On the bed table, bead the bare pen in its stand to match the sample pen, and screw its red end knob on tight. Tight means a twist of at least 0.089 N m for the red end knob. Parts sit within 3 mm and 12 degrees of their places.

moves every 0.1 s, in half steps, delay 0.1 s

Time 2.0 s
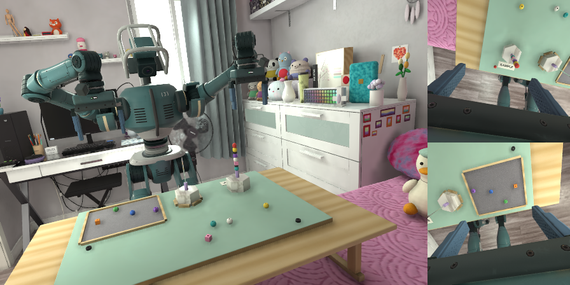C513 R410528446500600500405500468110e345486483 L529523480499600500405499468110e537483553

hold
R500494500 L500494500
R500480500e500482500 L500480500e500482500
R500464500e500464500 L500464500e500464500
R500460500e500456500 L500460500e501456501
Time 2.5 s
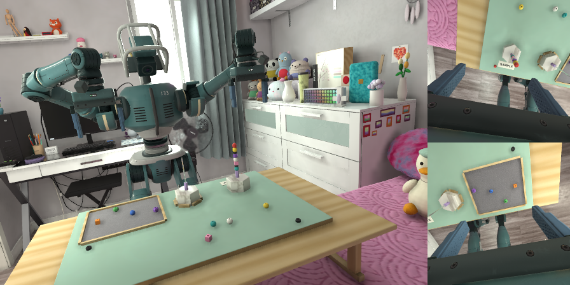C513 R410525446500600500405500468110e345484483 L529519480499600500405499468110e537482553

R500468500e500464500 L500468500e501464501
R500482500e500480500 L500482500e501480501
R500496500
hold
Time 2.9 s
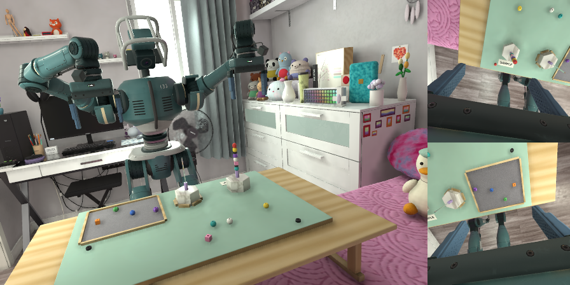C513 R410519446500600500405500468110e345477483 L529514480499600500405499468110e537475554

L500500500
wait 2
B500502505
B500506518
B501512534
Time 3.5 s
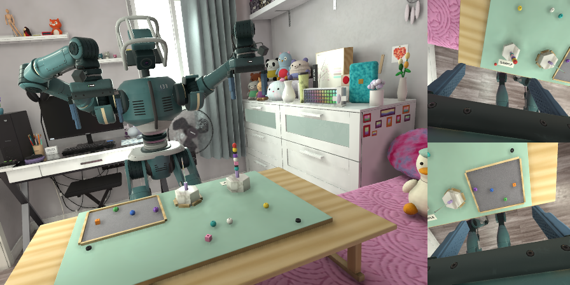C513 R411519446500600500405500467110e348477482 L530514482499600500406499467110e539475556

B501517549
B501521560
B501524568
B501525571
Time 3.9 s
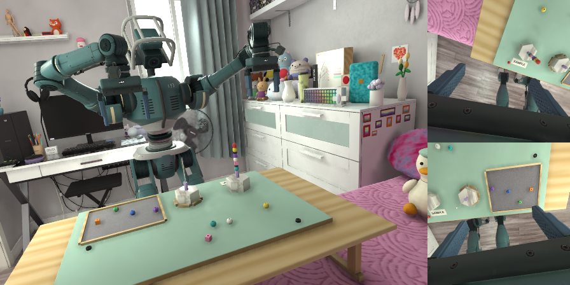C513 R435519448500600500410500456110e366477476 L548514499499600500411499455110e546475572

B500524569
B500522564
B501519555
B501515543
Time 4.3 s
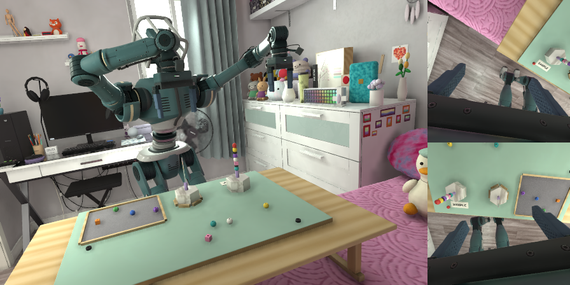C513 R471519458500600500421500438110e398477471 L572514531499600499422499438110e555475602

B501510527
B500504512
B501502510
B504505521
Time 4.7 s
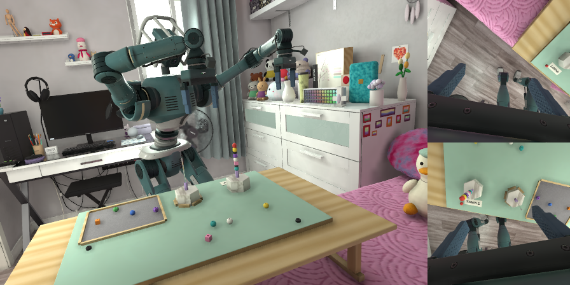C513 R487519465500600500427500431110e413477471 L580514546499600499428499431110e557475616

B508510538
B511515552
B512518563
B513520569
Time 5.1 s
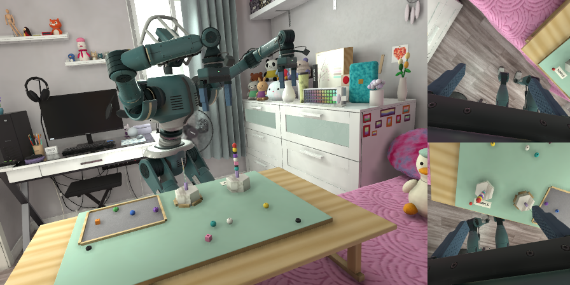C513 R504519470500600500435500424110e429477469 L588514561499600499435499424110e558475628

B513520570
B513519568
B512517564
B510514554
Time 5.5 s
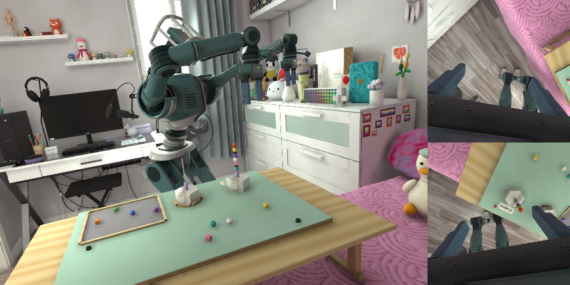C513 R537519489500600500452500412110e464477473 L601514595499600499452499412110e558475655

B507511541
B505507525
hold
hold
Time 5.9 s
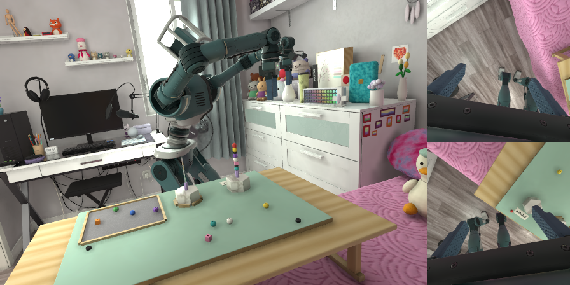C513 R555519504500600500463500407110e485477478 L605514617500600499464499407110e554475671

hold
hold
hold
hold
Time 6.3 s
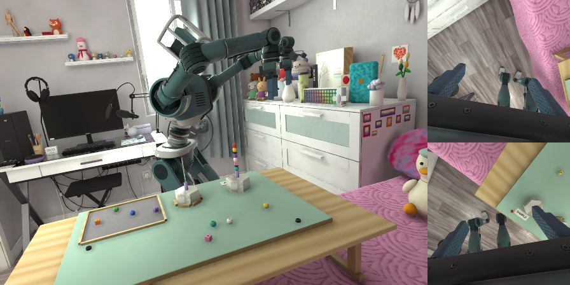C513 R555519503500600500463500407110e485477478 L604514617500600499464499407110e554475671

hold
R485514484500506500496
R469530463500512500489
R455546445500516500500
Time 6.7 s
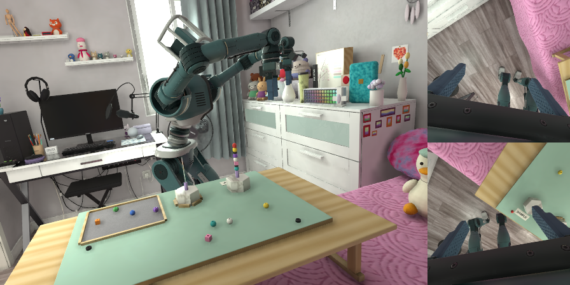C513 R554520502500600500462500408109e484477477 L605514617500600499464499407110e554475671

R446554435500518500492
R442558430500520500500
R443556432500520500493
R442556433501522501500e431532472
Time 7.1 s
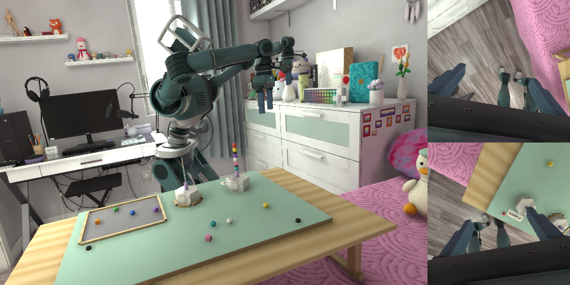C513 R543531489500600500450500413092e471485468 L605514617500600499464499407110e554475671

R442558430501522501493e430532476
R443556432500520500500e431536480
R443556432500520500493e433538485
R442556430499520501500e436532490
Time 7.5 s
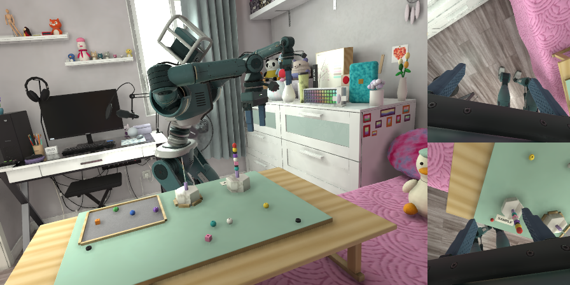C513 R531543474500600501437501422078e456492463 L605514617500600499464499407110e554475671

R442556433499520501493
R443556432500522500500
R442558430500522500493
R442558430500520500500
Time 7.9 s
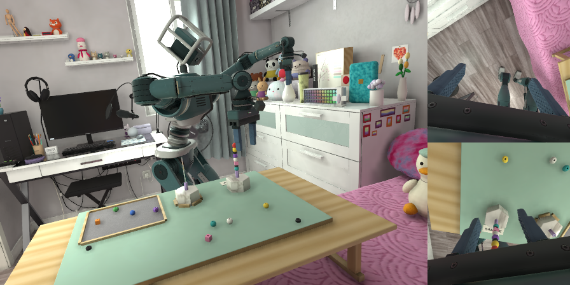C513 R517557458500600501424501435059e440501461 L605514617500600499464499407110e554475671

R442558430499520501493
R442556430499522501500
R443556432500522500493
R443556432499520499500
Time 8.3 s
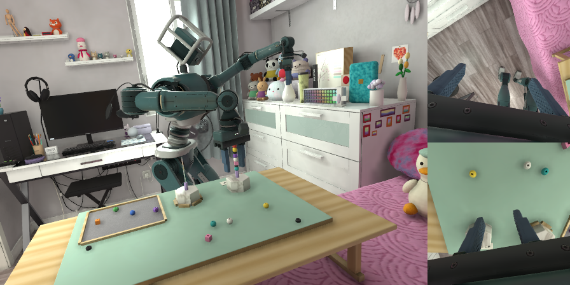C513 R504569443500600501415500447045e431507462 L605514617500600499464499407110e554475671

R442558430499520499493
R443556432500520500500
R443554435499520501496
R454546444499518501500
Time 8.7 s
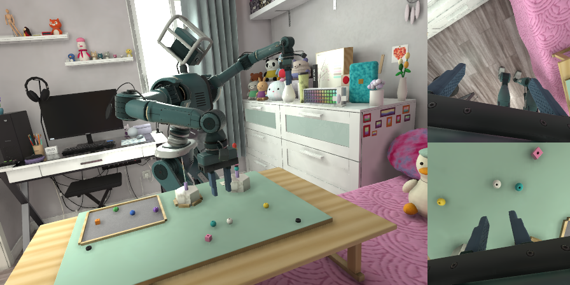C513 R493580430500600501409501459036e428509463 L605514617500600499464499407110e554475671

R464534456500514500500
R482518478
R495506493
R500500500
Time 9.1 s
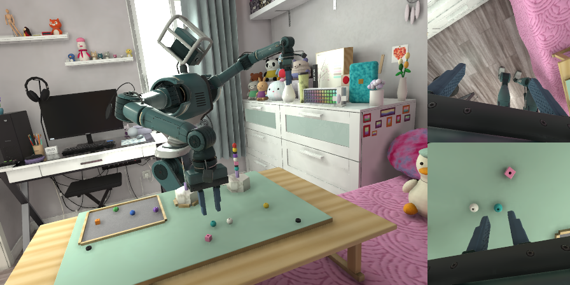C513 R486588421500600501405500468032e428510463 L605514617500600499464499407110e554475671

hold
R500502500
R501516499
R503532497
R503538497
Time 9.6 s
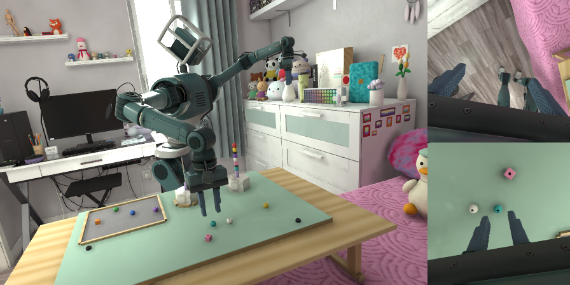C513 R486589421500600501405500468032e428510463 L605514617500600499464499407110e554475671

R501536499
R500530500
R500524500
R500514500
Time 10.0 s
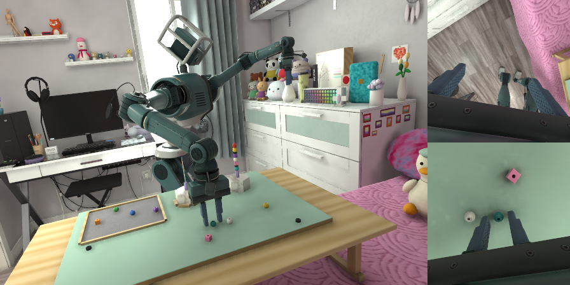C513 R486597420500600501405500468032e432511462 L605514617500600499464499407110e554475671

R500504500497500500500
hold
R500500500500500500500
hold
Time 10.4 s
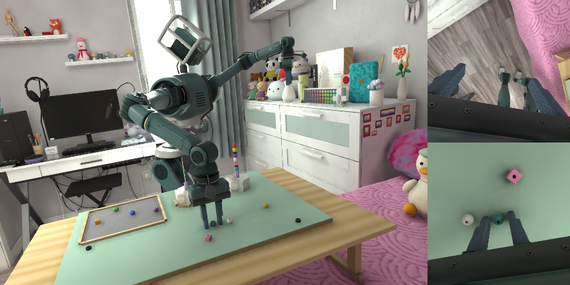C513 R486598420500600499405500468032e432511462 L605514617500600499464499407110e554475671

hold
R500504500
R500506500
hold
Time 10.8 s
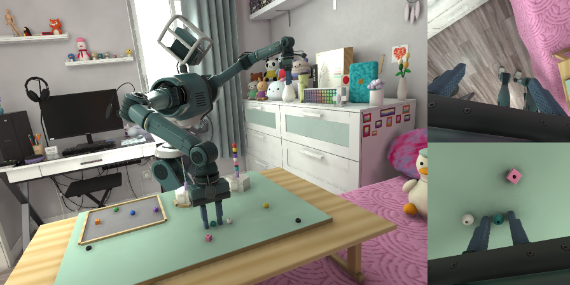C513 R486598420500600500405500468031e432511462 L605514617500600499464499407110e554475671

hold
R500506500500500500469
hold
hold
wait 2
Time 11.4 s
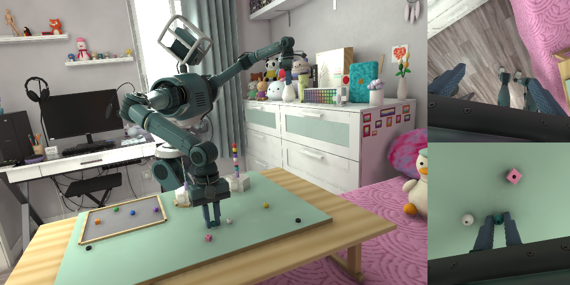C513 R486598420500600500405500468016e433511462 L605514617500600499464499407110e554475671

hold
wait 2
R497478506
R494450516
R482430538
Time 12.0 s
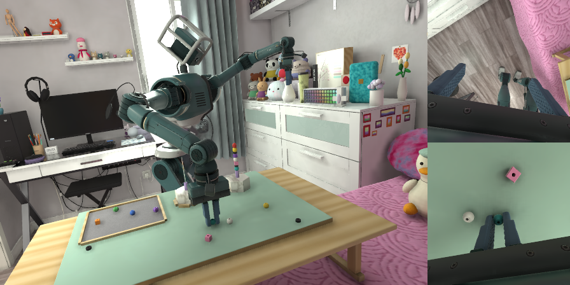C513 R486595421500600500405500468016e431511462 L605514617500600499464499407110e554475671

R470424559
R465424571
R465424574
R464424575e434522537
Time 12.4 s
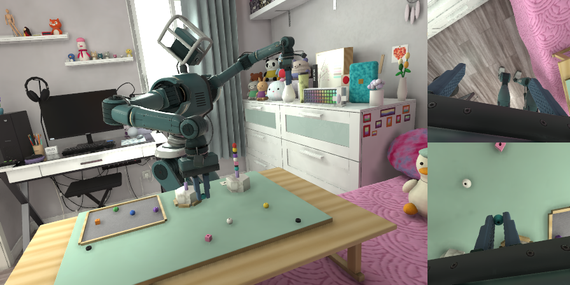C513 R480579433500600499405500468016e415512467 L605514617500600499464499407110e554475671

R464424575e442528537
R464424575
R464424575
R464424575
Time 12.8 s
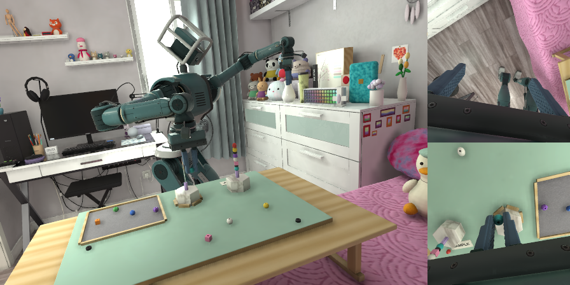C513 R472563449501600499405500468016e403517475 L605514617500600499464499407110e554475671

R464428572e469492525
R469446564e470480524
R475470551e475480521
R487488529e485488513
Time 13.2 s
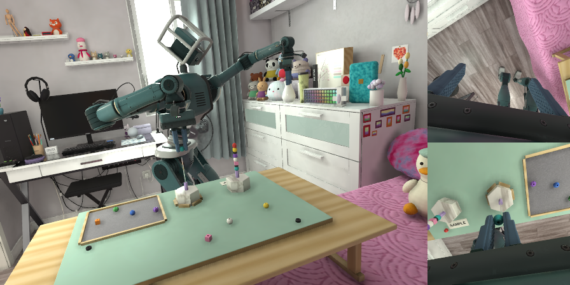C513 R464549464500600499405500468016e394515482 L605514617500600499464499407110e554474671

hold
hold
hold
R500518500e492488506
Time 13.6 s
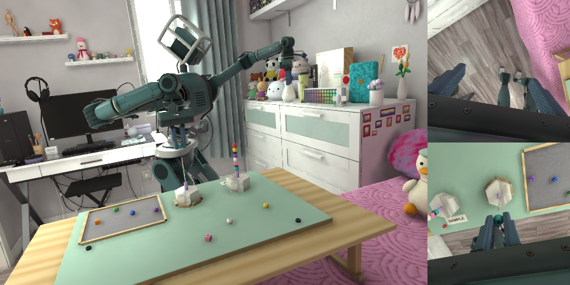C513 R464549465500600499405500468016e393515483 L605514617500600499464499407110e554474671

R499536501e488484510
R499538501e493486507
R500532500
R500534500
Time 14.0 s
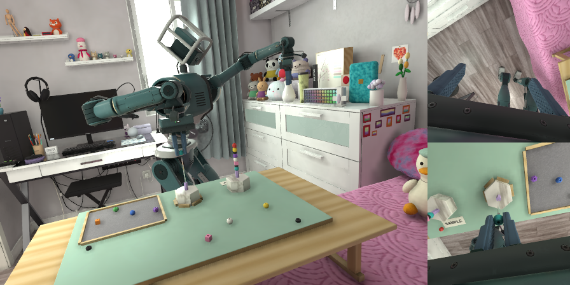C513 R464556466500600500405500468016e392512484 L605514617500600499464499407110e554475671

R500544500
R500564500
R500576500e501500501
R500572500
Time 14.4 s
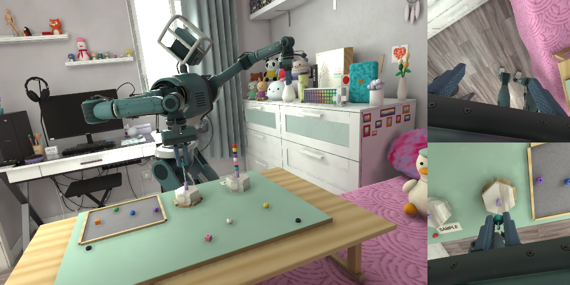C513 R464569466500600500405500468016e391511485 L605514617500600499464499407110e554475671

R500556500
R499532501
R500510500
hold
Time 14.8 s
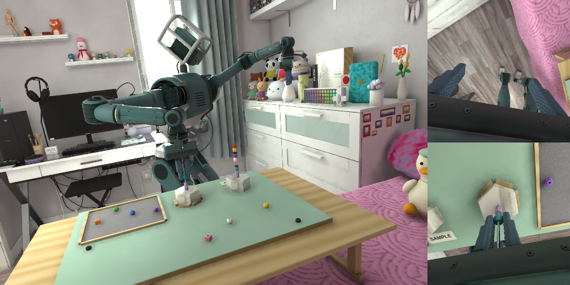C513 R464577466500600500405500468016e391511484 L605514617500600499464499407110e554475671

hold
R500498500500500500513
hold
R500500500
hold
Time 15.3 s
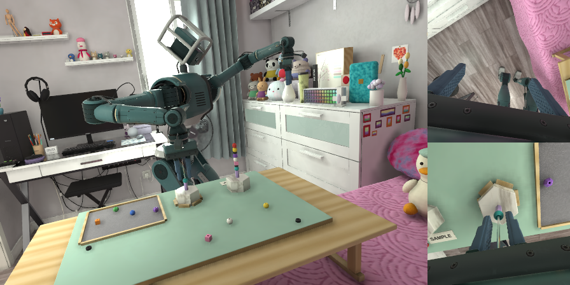C513 R464577466500600500405500468029e391511484 L605514617500600499464499407110e554475671

R504494487
R511484464
R504480442500504500500
R483486427500508500500e503506497
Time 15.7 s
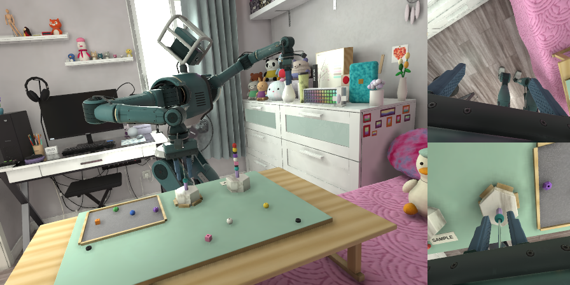C513 R465575462500600500405500468029e393511483 L605514617500600499464499407110e554475671

R453498427500514500500e489510512
R428512434500520500500
R415520439500522500500
R412522439500522500500e476500527
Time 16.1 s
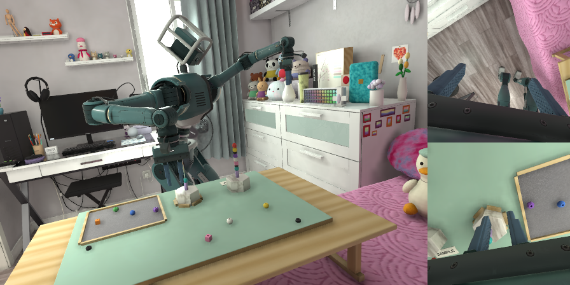C513 R454575446500600500402500480029e390511486 L605514617500600499464499407110e554475671

R412522439499524501500e485508519
R411522440499524501500
R414522440500522500500
R412522442500522500500
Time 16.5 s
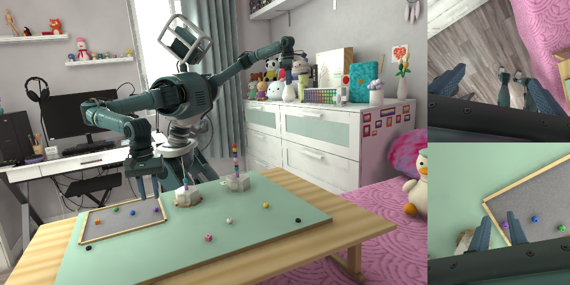C513 R437579434500600500400500495029e387512489 L605514617500600499464499407110e554474671

R414522440499522501500e503510497
R412522439499522501500e508514491
R412522439499522501500e515514484
R414520440499522501500
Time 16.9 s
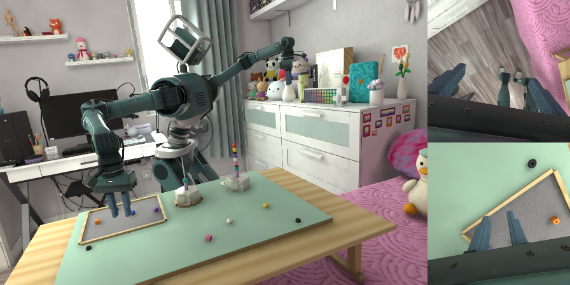C513 R418584421500600501401500511029e388514488 L605514617500600499464499407110e554475671

R421520444499522501500
R437516453500518500500
R459510471499510501500
R482504487499504501500
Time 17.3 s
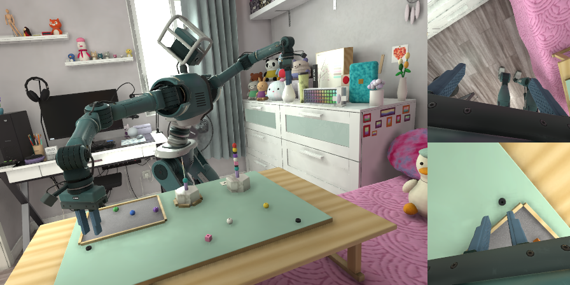C513 R402588410500600501404500526029e394516482 L605514617500600499464499407110e554475671

R497500497
hold
hold
R501516499
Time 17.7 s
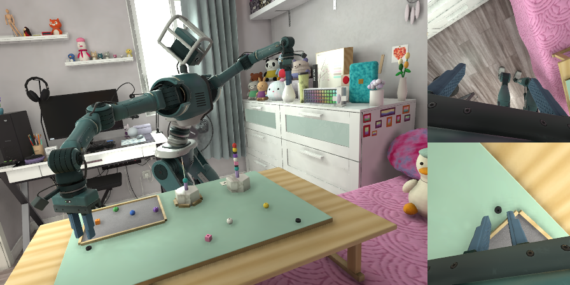C513 R400589408500600500404500528029e395516481 L605514617500600499464499407110e554475671

R501532496
R501538496
R500534497
R500528500
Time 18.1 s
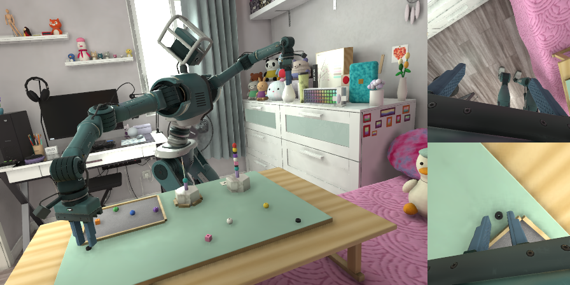C513 R400595407500600500404500528029e397518479 L605514617500600499464499407110e554475671

R500522500
R500512500
hold
R500506500500500500500
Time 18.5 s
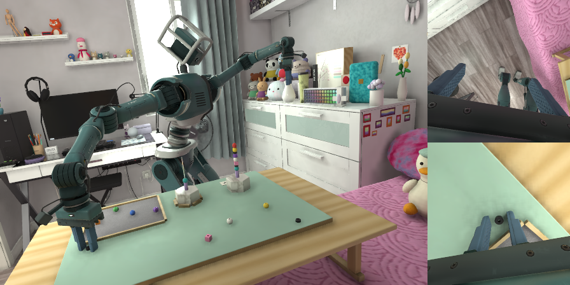C513 R400598407500600500404500528028e399519478 L605514617500600499464499407110e554475671

hold
R500504500500500500471
hold
hold
hold
